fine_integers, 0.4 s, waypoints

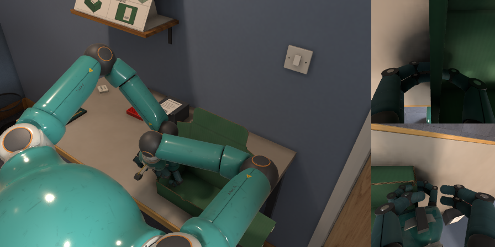R 404 144 89, 31 33 -89, -20 94 27, 26, tips 0 -23 131, 12 20 131, -12 20 130. L 449 115 9, 0 0 -100, -2 -100 0, 5, tips 0 13 128, 12 -10 131, -12 -9 130. Base. Camera -128 -407 871, 63 49 -61, 63 -78 2
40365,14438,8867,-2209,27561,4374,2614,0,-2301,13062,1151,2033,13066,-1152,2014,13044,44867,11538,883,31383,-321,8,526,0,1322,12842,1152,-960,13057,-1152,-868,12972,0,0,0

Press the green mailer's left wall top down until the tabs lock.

39910,14418,9734,-2206,27567,4380,2469,0,-2149,12934,1152,2007,13054,-1152,2068,13035,44851,11720,818,31397,-309,-33,530,0,1420,12806,1152,-973,13074,-1151,-890,12996,-4,7,-1
